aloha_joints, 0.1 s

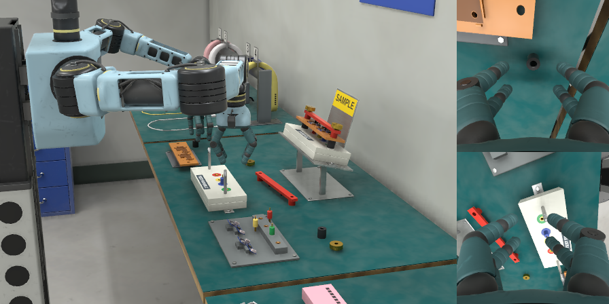R joints 96 38 -96 109 -87 86 87, 434 -105 934, 1 1 -100, -96 29 -1, 37, tips 19 -27 131, 19 26 131, -19 26 131, -19 -26 131. L joints 108 74 -126 99 -88 71 118, 445 409 843, 0 0 -100, -10 100 0, 60, tips 19 38 131, 19 -38 131, -19 -38 131, -19 38 131. Torso joints 661. Base. Camera 81 -1548 1436, 22 92 -31, 97 -23 0
[1.884, 1.297, -2.197, 1.724, -1.534, 1.237, 2.062, 0.54, 0.019, 0.038, 0.131, 0.019, -0.038, 0.131, -0.019, -0.038, 0.131, -0.019, 0.038, 0.131, 1.677, 0.671, -1.670, 1.907, -1.511, 1.503, 1.525, 0.33, 0.019, -0.027, 0.131, 0.019, 0.026, 0.131, -0.019, 0.026, 0.131, -0.019, -0.026, 0.131, 0.661, 0.000, 0.000, 0.000]

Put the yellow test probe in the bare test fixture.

[1.884, 1.297, -2.197, 1.724, -1.535, 1.237, 2.063, 0.54, 0.019, 0.038, 0.131, 0.019, -0.039, 0.131, -0.019, -0.039, 0.131, -0.019, 0.039, 0.131, 1.683, 0.878, -1.668, 1.978, -1.517, 1.531, 1.158, 0.33, 0.019, -0.027, 0.131, 0.019, 0.027, 0.131, -0.019, 0.026, 0.131, -0.019, -0.027, 0.131, 0.661, 0.000, 0.000, 0.000]
